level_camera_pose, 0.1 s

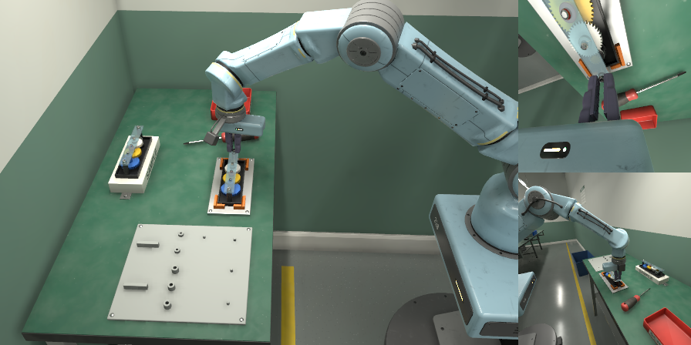R -64 679 899, 0 100 0, -98 0 21, 8. Base. Camera 741, 0 65 76, 100 0 0
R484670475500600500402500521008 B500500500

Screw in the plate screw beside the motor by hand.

R484670475500600500423500564000
